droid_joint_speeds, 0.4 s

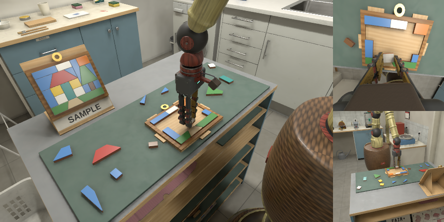R joints -8 7 41 106 -3 25 13, 469 58 68, 1 -2 -100, -4 -100 2, 34. Torso joints 254. Camera 205 543 545, 46 -62 -63, -82 -57 -4

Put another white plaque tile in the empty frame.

[-0.15, 0.07, -0.01, -0.08, 0.01, 0.01, 0.43, 0.77, 0.000]
